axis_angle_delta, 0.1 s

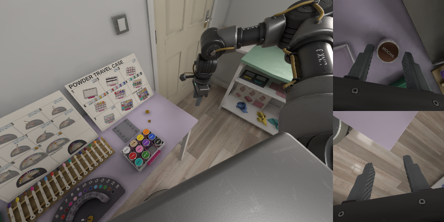R 480 -361 182, 0 0 -100, 94 -33 0, 46. L 467 659 57, 23 -8 -97, -33 -94 0, 46. Base. Camera 119 -30 673, 57 -25 -78, -41 -91 0

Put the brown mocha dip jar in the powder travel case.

right position: 0.0 0.0 0.0; rotation: 0.38 0.92 -0.04 0.1
left position: 0.1 0.0 -0.3; rotation: 0.00 0.00 -1.00 10.0
base: 0.0 0.0 0.0
